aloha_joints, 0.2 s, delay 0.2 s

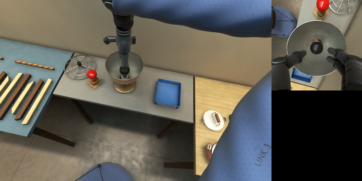R joints 125 18 -114 100 -72 30 154, 742 -3 218, 0 0 -100, 96 28 0, 65, tips 0 -44 176, 15 43 178, -15 44 178. Torso joints 538. Base. Camera 289 -118 779, 47 4 -88, 19 -98 6
[2.183, 0.308, -1.996, 1.754, -1.252, 0.528, 2.694, 0.43, 0.000, -0.044, 0.176, 0.015, 0.043, 0.178, -0.015, 0.044, 0.178, 0.538, 0.000, 0.000, 0.000]

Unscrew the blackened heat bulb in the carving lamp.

[2.126, 0.314, -2.004, 1.778, -1.226, 0.455, 2.835, 0.44, 0.000, -0.045, 0.176, 0.015, 0.044, 0.178, -0.015, 0.044, 0.178, 0.538, 0.000, 0.000, 0.000]
